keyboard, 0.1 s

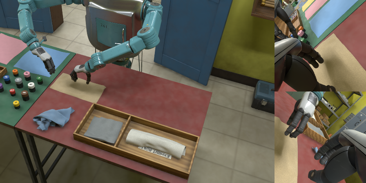R -413 1152 1293, 22 94 -24, 64 -33 -69, 25, tips 15 27 124, 21 67 125, 4 67 125. L -242 1199 1276, -5 100 2, 95 5 -32, 55, tips 15 -12 124, 21 -82 125, 4 -82 125. Base. Camera 2025, 4 70 71, 100 -6 0

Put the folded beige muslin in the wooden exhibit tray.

R> a7 r3 s3 q1 x1 L> a7 f6 w1 e1 l1
